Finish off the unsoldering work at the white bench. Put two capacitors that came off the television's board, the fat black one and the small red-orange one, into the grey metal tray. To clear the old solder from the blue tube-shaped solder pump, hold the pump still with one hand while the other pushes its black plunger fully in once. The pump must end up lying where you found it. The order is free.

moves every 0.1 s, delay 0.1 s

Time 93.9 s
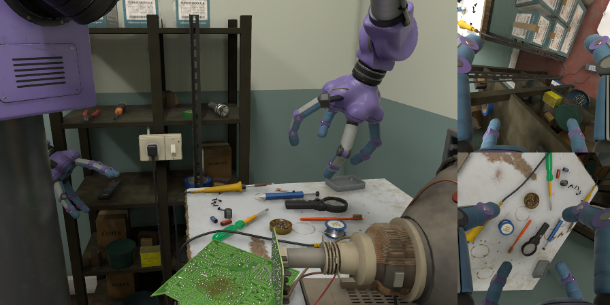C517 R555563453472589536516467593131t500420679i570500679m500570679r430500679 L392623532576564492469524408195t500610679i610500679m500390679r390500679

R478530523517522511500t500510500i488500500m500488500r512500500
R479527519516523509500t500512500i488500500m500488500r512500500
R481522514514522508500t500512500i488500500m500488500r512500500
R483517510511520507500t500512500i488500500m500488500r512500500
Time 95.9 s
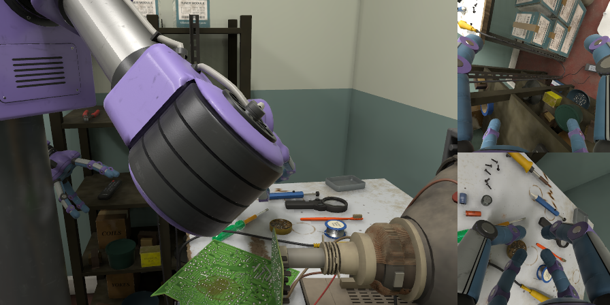C517 R522586468520570568598489483042t500469679i530500679m500530679r470500679 L392623532577564492469525408195t500610679i610500679m500390679r390500679

R481506510496510516500
R484508510496508515500
R485510511495507515500
R484512514494507515500
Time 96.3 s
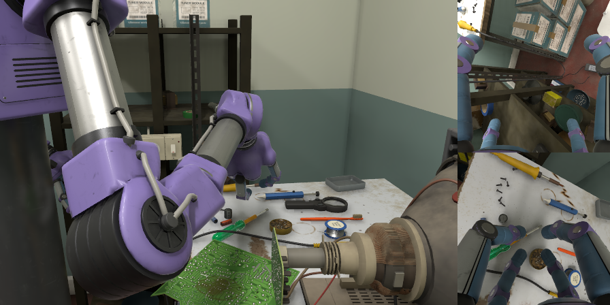C517 R513589472511578561594512468042t500469679i531500679m500531679r469500679 L392623532576564492469525408195t500610679i610500679m500390679r390500679

R483514516494506515500
R482518517494505515500
R480521518493505515500
R479522518493504514500
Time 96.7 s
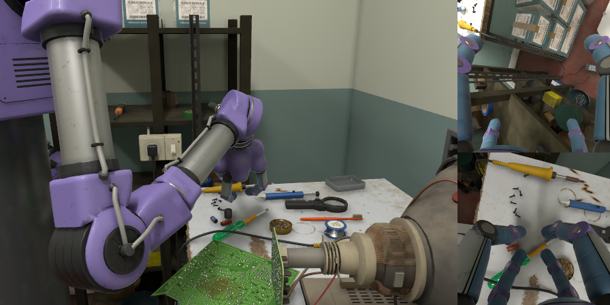C517 R504597479498584554586529459042t500469679i531500679m500531679r469500679 L392623532576564492469525408195t500610679i610500679m500390679r390500679

R483519514494502511500
R490515508496501507500
R496508504
hold
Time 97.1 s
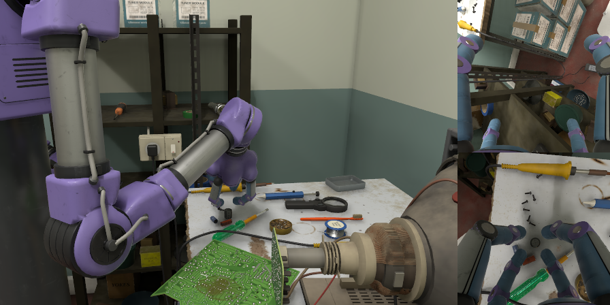C517 R499603483489586549582536455042t500469679i531500679m500531679r469500679 L392623532576564492469524408195t500610679i610500679m500390679r390500679

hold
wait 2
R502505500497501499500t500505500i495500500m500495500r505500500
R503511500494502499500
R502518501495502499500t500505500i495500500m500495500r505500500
